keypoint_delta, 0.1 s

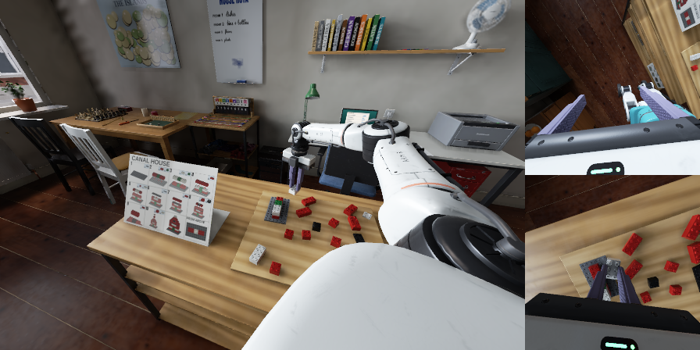R 148 476 638, 0 100 0, 74 0 -67, 24. L -386 103 -96, 0 100 0, 65 0 76, 128. Base. Head -49 33. Camera 597, 0 55 84, 100 0 0

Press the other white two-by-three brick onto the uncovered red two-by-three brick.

R473500501514499481482499519 L500500500 B500500500 E501500
